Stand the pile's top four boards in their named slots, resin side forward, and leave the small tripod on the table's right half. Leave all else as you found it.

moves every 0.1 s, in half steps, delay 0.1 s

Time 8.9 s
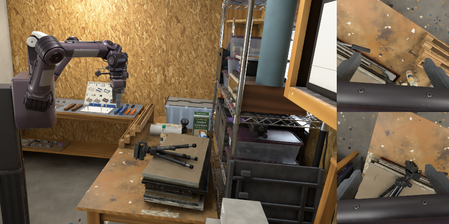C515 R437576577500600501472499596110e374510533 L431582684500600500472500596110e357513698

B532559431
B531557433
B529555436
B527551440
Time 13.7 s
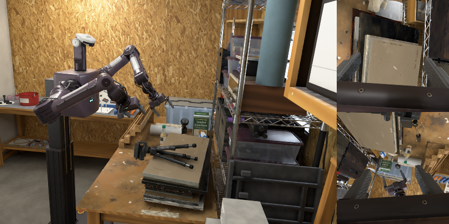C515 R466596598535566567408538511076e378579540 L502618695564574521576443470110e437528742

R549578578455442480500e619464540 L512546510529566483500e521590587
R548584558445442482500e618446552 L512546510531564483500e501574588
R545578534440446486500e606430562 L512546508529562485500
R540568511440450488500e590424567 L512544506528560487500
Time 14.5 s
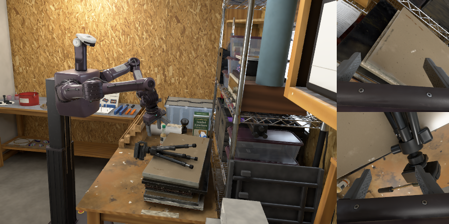C515 R487625610512598513445518418076e415549567 L507639698579558480504463407110e431552773

R534516447440466496500e539452585 L508536506522552487500e481552533
R519508469466482497500 L506520502512532490500e494528514
R502504488
hold
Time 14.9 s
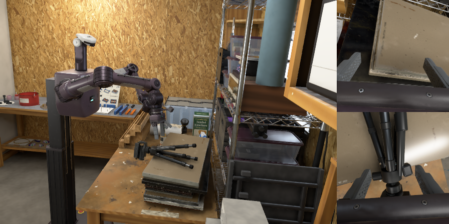C515 R494628602516597482463489408076e420543578 L509646700575556465474476406110e428559778

hold
hold
hold
R496500506 L498500504
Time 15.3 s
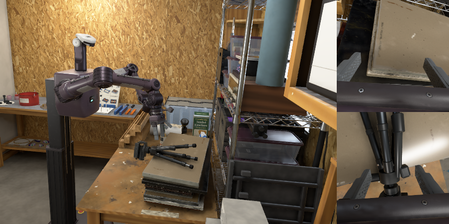C515 R493628601516597483463490408076e420543577 L509645699575556465474476407110e428559778

hold
L496498500
hold
hold
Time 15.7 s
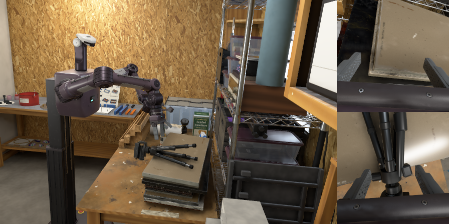C515 R493628602516597483463490408076e420543577 L509646699575556465474476407110e428559779

R498504498
R504530492
R511556484
R511568480
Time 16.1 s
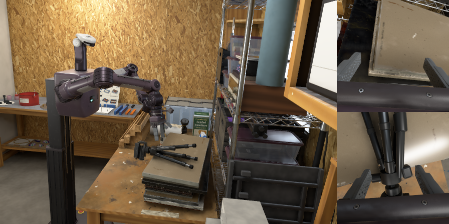C515 R494633601516597483463490408076e422546577 L509646699575556465474476407110e428559778

R511564480500500500460
R506552486500500500460
R502538490500500498460
R500520496
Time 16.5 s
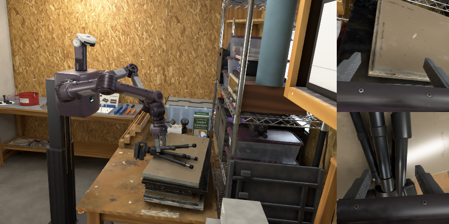C515 R497646597515597483463489408076e424553578 L509646699575556465474476407110e428559779

R498506498500500500500
hold
hold
R494500494500500500460
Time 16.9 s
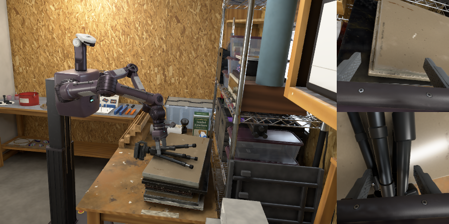C515 R498647598516597483463490408056e424554578 L509646700575556465474476407110e428559779

R494496496500500500460
R492478496498500500490
R486456494498502500490
R468426489500508500490e478458487
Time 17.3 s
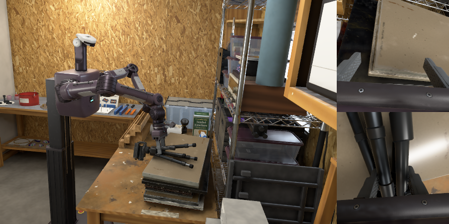C515 R497646597515597482462489408045e423551576 L509646699575556465474476407110e428559779

R449412484502514502500
R460436489502510500500
hold
R498494500
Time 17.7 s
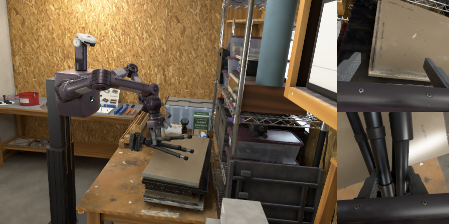C515 R489632594514597482456490411045e417545572 L508645699575556465474476407110e428559779

hold
hold
hold
hold
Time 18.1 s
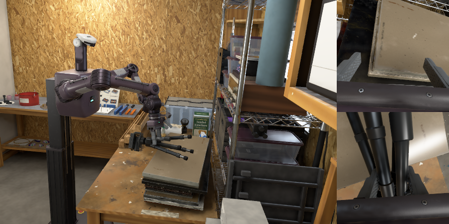C515 R490633594513597482456489411045e418545572 L509646699575556465474476407110e428559779

hold
hold
hold
hold
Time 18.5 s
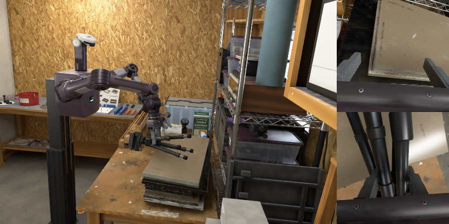C515 R490633594513597482456490411045e418545572 L509646699575556465474476407110e428559779

R498494498
R496492498
hold
R496492500
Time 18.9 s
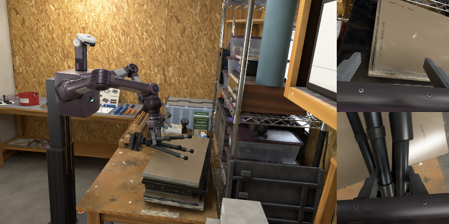C515 R490633594513597482456489411045e417545572 L509646699575556465474476407110e428559779

hold
hold
R456496504502520500500e490492492
R416498507506540502500e475484477
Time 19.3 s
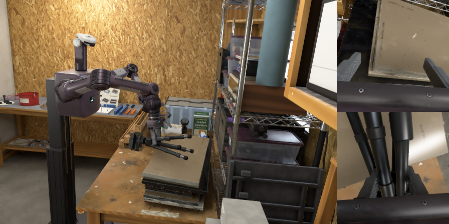C515 R487633594512598481450490414045e416544571 L509646699575556465474476407110e428559779

R400498506508546502500e469482473
R400498506508546502500e469484475
R402500507508544504500e469484477
R404502509508544504500e467486477
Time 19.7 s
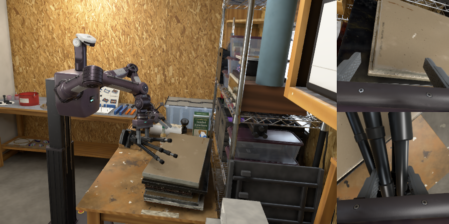C515 R465634595504599484423493436045e408540564 L508645699575556465474476407110e428559779

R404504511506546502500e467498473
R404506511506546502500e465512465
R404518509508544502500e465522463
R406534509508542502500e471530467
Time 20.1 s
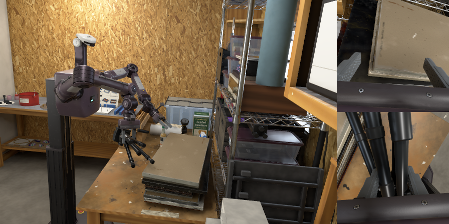C515 R445637597497599488406493467045e399542556 L509646699575556465474476407110e428559778

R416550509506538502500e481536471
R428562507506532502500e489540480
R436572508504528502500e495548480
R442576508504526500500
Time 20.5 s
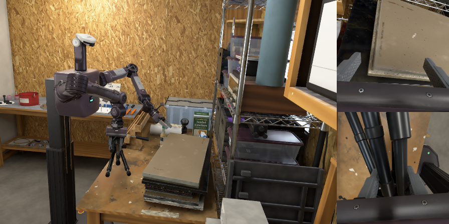C515 R429652599493600493401493493035e396551550 L509646699575556465474476407110e428559778

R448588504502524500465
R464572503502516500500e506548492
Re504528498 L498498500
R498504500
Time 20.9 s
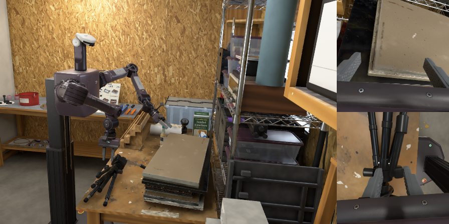C515 R421666600492600495400493506035e396560547 L509646699575556465474476407110e428559778

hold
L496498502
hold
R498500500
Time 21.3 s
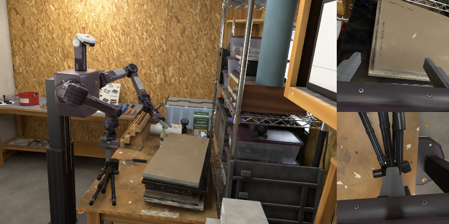C515 R421665600492600495400493506000e396560547 L508646699575556465474476407110e428559779

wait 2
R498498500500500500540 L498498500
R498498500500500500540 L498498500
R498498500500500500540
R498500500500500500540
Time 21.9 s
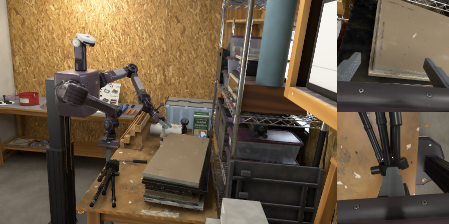C515 R421666600492600495400493505000e396560547 L509646699575556465474476407110e428559778

R498500500500500500540
R498498500500500500540
R498498500500500498540
R496500500500500498531
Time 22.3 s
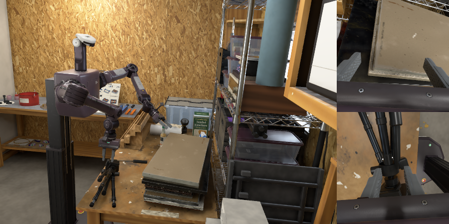C515 R422666600492600495400493505052e396560547 L509646699575556465474476407110e428559778

R496500500
hold
R498502498500500502500
R500536488496496508500e526522511
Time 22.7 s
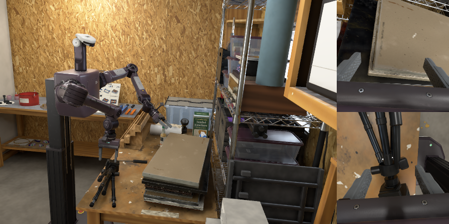C515 R421666600493600495400493505076e396560547 L509646699575556465474476407110e428559778

R503574478494494514500e543548520
R499588478496494512500e533566515
R492582486498496504460e514562506 Le504500494
R486566492498500500460e504550502
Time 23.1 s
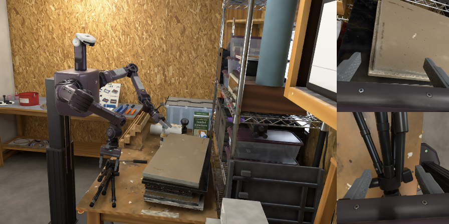C515 R422682596484598491401485502076e402573550 L509646699575556465474476407110e428559778

R488546496500500498460e494542498
R492524498500500498460e496524500
R496508498500500500460e500512502
R498502500500500502490e504504502
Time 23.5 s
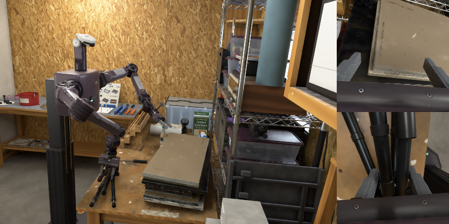C515 R421690595486599491401486502046e401578549 L508645699575556465474476407110e428558778

R494504500500500502490
R494504500500500502490
R494502500500500502490
R494492500
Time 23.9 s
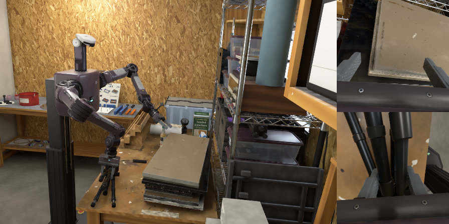C515 R421690595486599491401486502045e400578549 L509646699575556465474476407110e428558778

R494478502
R498466504
R500462508
R500468506500500500500
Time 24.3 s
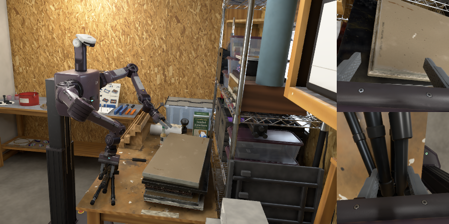C515 R420685595485598491401485502045e400576549 L509646699575556465474476407110e428558778

hold
R500492502
hold
R500496502
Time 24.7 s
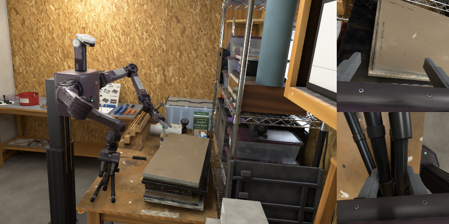C515 R420684596484598491401484502045e400576549 L509646699575556465474476407110e428558778

R497502516502506494500
R495510530506510490500
R495514528506510490500
R497514520504508492500
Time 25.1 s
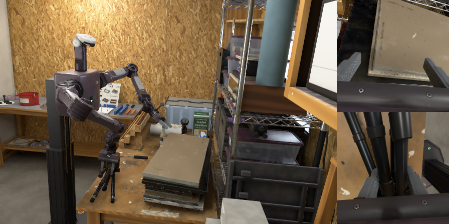C515 R420687600489599494401489508045e399578549 L509646699575556465474476407110e428558778

R498516510
R498520504500500500527
R498512502
hold
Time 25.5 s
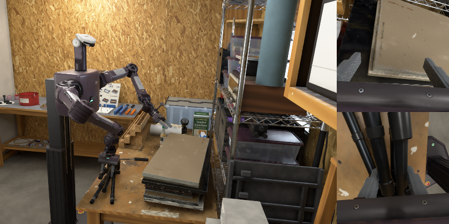C515 R420690601490599495401490510045e401580550 L509646699575556465474476407110e428558778

hold
hold
hold
hold
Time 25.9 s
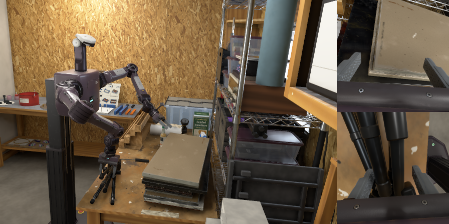C515 R420691602490599495401490509072e401580550 L509646699575556465474476407110e428558778

hold
hold
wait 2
R504456500e496476494
R512414498498496496538e490452488
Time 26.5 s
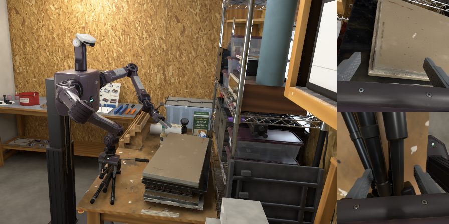C515 R420687602490599495401490509072e400578549 L509646699575556465474476407110e428558778

R533414481492482488500
R551432462485466479500
R566448446481458471500
R574460443479454469500
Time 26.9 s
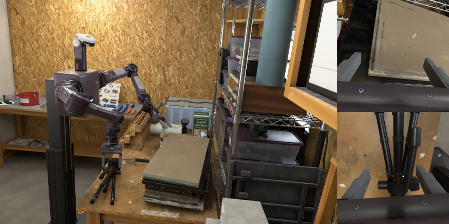C515 R431671594507599486401506487095e396570546 L509646699575556465474476407110e428558778

R574464441477452469500
R574462443477452467500e451490478
R574462447479452467500e431496476
R572462448479450467500e411516469
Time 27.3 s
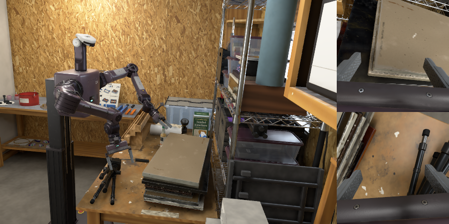C515 R449663582538590478417523450110e384568541 L509646699575556465474476407110e428558778

R572460446479450467500
R572460446479452467500
R574458449479452465500
R574458451479450465500
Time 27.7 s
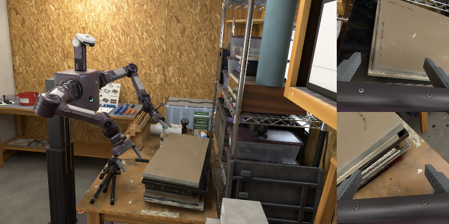C515 R465655570565574484448529420110e363572537 L508645699575556465474476407110e428558778

R572458452479450465500
R566460456479454467500
R539472473487472480500
R512488492496490492500
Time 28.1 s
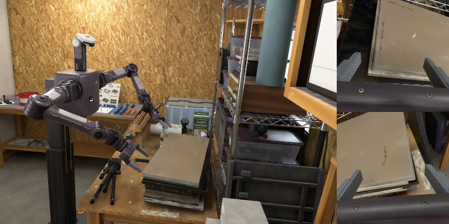C515 R478647561582557498481524405110e357574537 L509646699575556465474476406110e428558778

hold
hold
hold
hold
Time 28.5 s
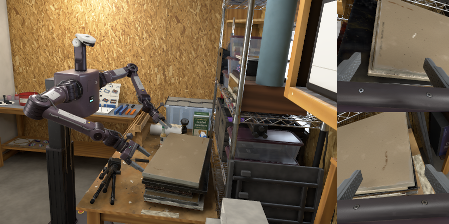C515 R478647561583556498482524405110e356574537 L509646699575556465474476407110e428558778

R524510499 L526512491e521520485
R548522494 L555526480e537538471
R560528492 L567534474e543544461
R556526496 L561530474e537544463
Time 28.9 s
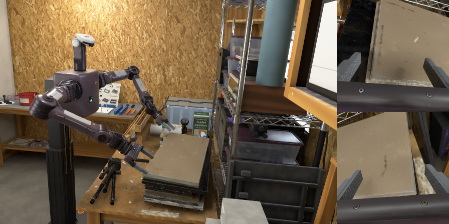C515 R488651559582557499482524405110e368573538 L519651695575556465474476406110e434565773

R532520509 L529524475e523540477
R509512524 L497514474500500500500e512536488
R499504536 L483504471e508528490
R501498540 L483500469e511522484
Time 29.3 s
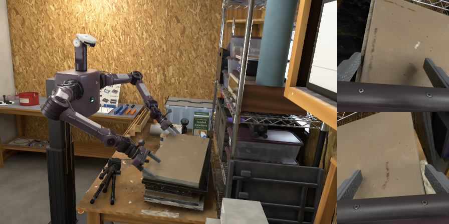C515 R493655563583556498481524405110e375574539 L522655690575556466475476406110e437572770

R495498536 L479498473e506514490
R481496539 L467496475e498510502
R462494543e476510495 L447494480e490502512
R446492548e464514495 L428492485
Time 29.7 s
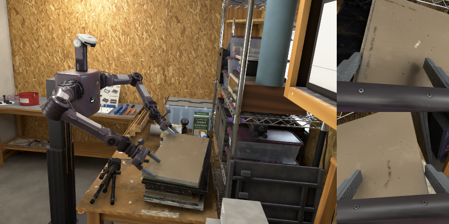C515 R491655563582556494479520404110e373575538 L520655690577556469476480405110e436574772

R436492550 L418492487
R436492550 L420492487e479510521
R440492548 L424492485e475516525
R444492548 L428492485492506504500
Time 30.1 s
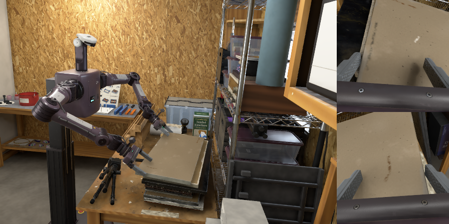C515 R478655566582556494479520404110e362575537 L508655693577556469476480405110e429575779

R446492546 L429494483
R446492542 L432494488
R457492515 L452494508
R468492487 L475494529e459504531
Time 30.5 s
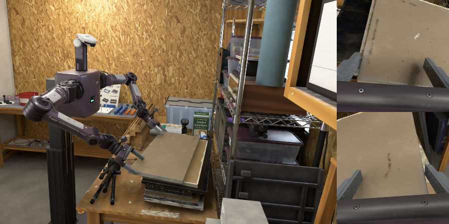C515 R468655568583556496481522404110e353575538 L498654695576556467475479406110e423576784

R483496479 L491498530e471508519
R496500488 L502502514
hold
hold
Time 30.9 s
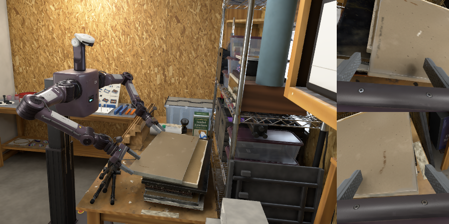C515 R466654566583556498482524405110e350575538 L497654699575556465474476406110e419577786

hold
hold
R492494502 L492494504
R494494502 L492494502
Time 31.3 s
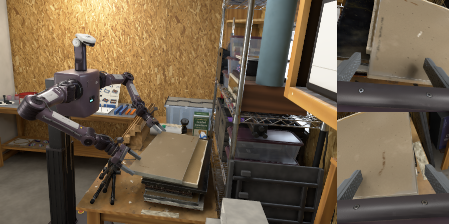C515 R466654565583556498482524405110e349575538 L497654699575556465474476406110e418577787

hold
R500498502
hold
hold
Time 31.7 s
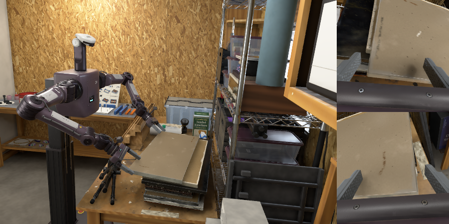C515 R466654566583556498482524405110e349575538 L497654699575557465474476406110e418577787

R496504498530512497500 L500504504472488513500
R496510494562528494500 L504512506443474524500
R494516488576534495500 L508518514431468530500
R495520482582536495460 L511520520425466533460
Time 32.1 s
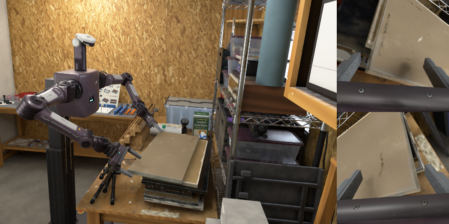C515 R466656564585553506468558425110e349575538 L498656700573554457495442419110e416579788

R495520482584538495460 L511520518423464533460
R496518490582536495460 L510520510425464533460
R504512510572532495500 L502514488433470530500e514520488
R509506532560528496500 L495506468445474524500e525516483
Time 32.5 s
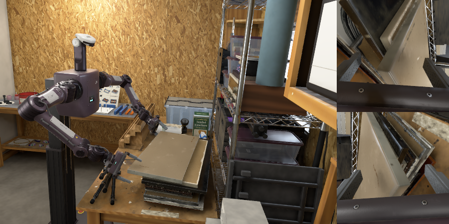C515 R466660563589544513458589483096e353576538 L500661701572545447530411465095e416583788

R511502542544522498470 L491500458459480517472e525520481
R508496544530514497460 L489496458474488511460
R503486528516506499469 L491486474488494506472
R500474510 L496474492496498502500
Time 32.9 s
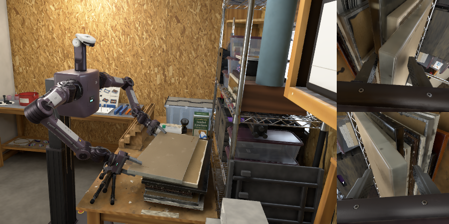C515 R468660570591540513459591511056e357578537 L499660693574540446541410489041e419586785

R500458502 L500456498
R504440500 L502436498
R510426498 L508426496
R516418497500500498461 L514418494500500498460
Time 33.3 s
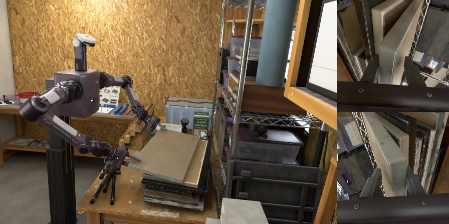C515 R469650570591540513459590511040e350575538 L500650693574540446541410489040e416582788

R524412495 L522412493
R530414493500500502500 L530412491500500502500
R536426493503500518500 L534426489505502520500
R542430491509500532500 L540430487509502534500e537458481
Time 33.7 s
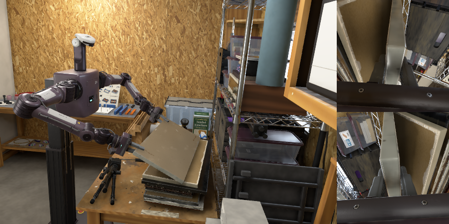C515 R475632569589543513455589511022e345573539 L506632691572543446545411489022e415577789

R548430490509500538500e526496495 L547430486511500536500e555454466
R550436488509500536500e584488491 L551434486511500536500e566456454
R557440486509500536500 L555438486511500536500e572452438
R559444484509500536500 L559442484511500536500
